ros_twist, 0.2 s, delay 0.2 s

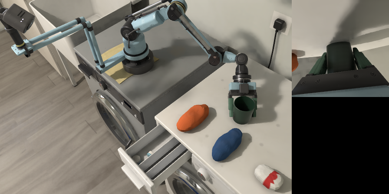R 553 90 880, 58 -58 -57, 71 71 0, 73. Camera 876 -525 1785, -55 34 -76, 63 77 -12

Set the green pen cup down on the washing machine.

twist: {linear: {x: 0.000, y: 0.000, z: 0.000}, angular: {x: 0.00, y: 0.00, z: 0.00}}
gripper: {position: 0.094}
